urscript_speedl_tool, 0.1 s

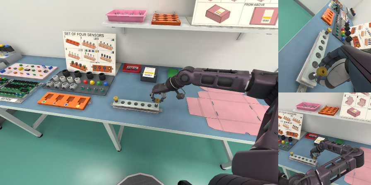R 95 433 360, 1 100 0, -94 1 33, 17, tips 13 23 104, 20 52 105, 5 53 106, -8 35 48, -18 34 44. Base. Head -12 46. Camera 521, 0 72 69, 100 0 0

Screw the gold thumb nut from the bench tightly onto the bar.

speedl(in_tool([-0.005, 0.005, 0.000, 0.00, 0.00, 0.00]), a=5)
rq_move(247)
set_thumb([0.000, 0.000, 0.000])
set_index([0.000, 0.000, 0.000])
set_middle([0.000, 0.000, 0.000])
set_ring([0.000, 0.000, 0.000])
set_little([0.000, 0.000, 0.000])
set_base([0.000, 0.000, 0.00])
set_head([0.00, 0.00])
